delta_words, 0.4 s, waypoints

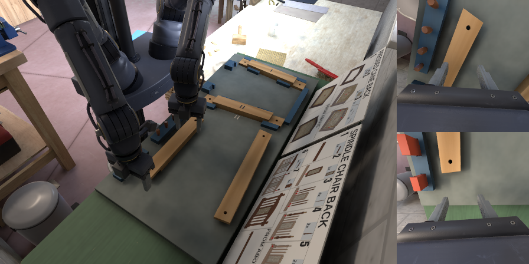R -169 615 380, 0 100 0, 88 0 -48, 60. L -34 632 600, 0 100 0, 97 0 -24, 60. Base. Camera 719, 0 74 67, 100 0 0

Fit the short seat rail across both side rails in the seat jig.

R right 1 L left 46 down 8 near 34 cw 18 B500500500
